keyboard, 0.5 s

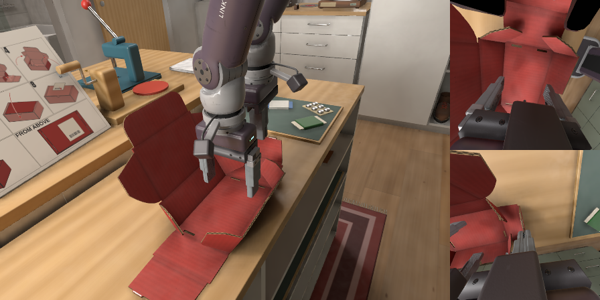R 52 312 558, 4 100 6, 51 -7 86, 2. L -15 346 438, 1 100 4, 86 2 -52, 84. Base. Camera 407, -4 53 84, 100 7 0

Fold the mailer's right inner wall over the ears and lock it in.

R> d1 x2 L> d3 r19 s47 i2 j6 z10
